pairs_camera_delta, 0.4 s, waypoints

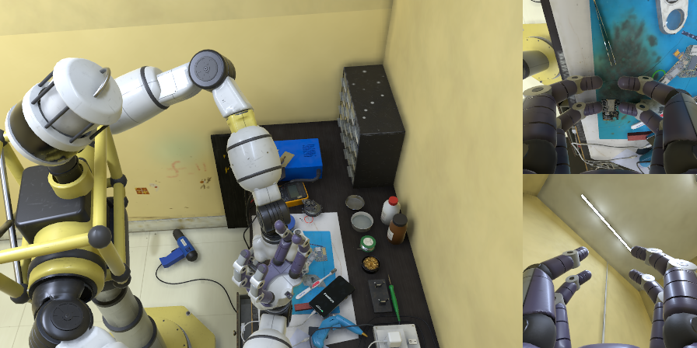R 25 181 1160, -6 -66 -75, -71 55 -44, 90, tips 29 -58 235, 29 58 234, -29 58 235, -29 -58 234. L 58 346 1681, 7 66 74, 100 -5 -5, 28, tips 30 27 210, 29 -26 210, -29 -27 210, -29 32 210. Camera 1488, -6 -66 -75

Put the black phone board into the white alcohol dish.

R: position x=+1 y=+0 z=+0 rotation rx=-0.1 ry=+0.1 rz=-0.1 grip=+1 thumb thumb_x=+0 thumb_y=+0 thumb_z=+0 index index_x=+0 index_y=+0 index_z=+0 middle middle_x=+0 middle_y=+0 middle_z=+0 ring ring_x=+0 ring_y=+0 ring_z=+0 | L: position x=-6 y=+3 z=+3 rotation rx=+0.3 ry=-0.2 rz=+0.5 grip=-7 thumb thumb_x=+0 thumb_y=-3 thumb_z=-2 index index_x=+0 index_y=+6 index_z=-2 middle middle_x=+0 middle_y=+6 middle_z=-2 ring ring_x=+0 ring_y=-6 ring_z=-2
